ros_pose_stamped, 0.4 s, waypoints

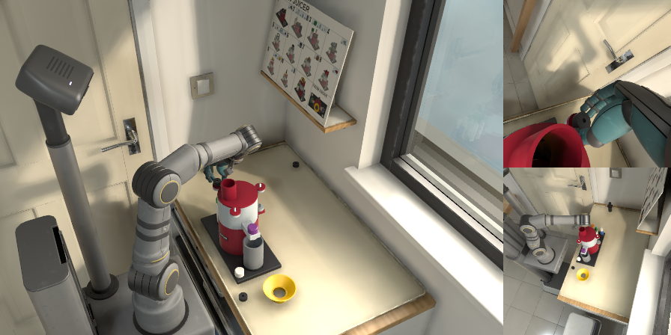R 334 238 233, 0 0 -100, -48 88 0, 29, tips 13 19 104, 17 60 105, 3 60 106. Base. Camera -70 -818 1177, 35 70 -62, 90 -45 0
pose: {position: {x: 0.3341, y: 0.2379, z: 0.2333}, orientation: {x: 0.248, y: -0.969, z: 0.000, w: 0.000}}
gripper: {position: 0.0289}
thumb: {thumb_x: 0.0129, thumb_y: 0.0187, thumb_z: 0.1044}
index: {index_x: 0.0175, index_y: 0.0604, index_z: 0.1055}
middle: {middle_x: 0.0029, middle_y: 0.0600, middle_z: 0.1056}
base: {forward: 0.0000, left: 0.0000, turn_left: 0.000}

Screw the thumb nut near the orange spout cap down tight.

pose: {position: {x: 0.3345, y: 0.2395, z: 0.2335}, orientation: {x: 0.246, y: -0.969, z: 0.000, w: 0.000}}
gripper: {position: 0.0221}
thumb: {thumb_x: 0.0129, thumb_y: 0.0239, thumb_z: 0.1045}
index: {index_x: 0.0175, index_y: 0.0544, index_z: 0.1055}
middle: {middle_x: 0.0039, middle_y: 0.0535, middle_z: 0.1056}
base: {forward: 0.0000, left: -0.0002, turn_left: 0.000}
